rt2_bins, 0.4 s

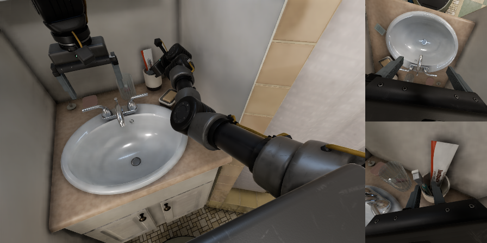R 847 -166 129, 68 41 -61, 59 -80 11, 28. L 552 41 311, 0 0 -100, 0 100 0, 110. Head -22 50. Camera 122 -29 617, 60 -24 -77, -37 -93 0

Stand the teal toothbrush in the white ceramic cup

0 114 110 148 124 133 111 191 128 128 128 128 128 128 0 128 128
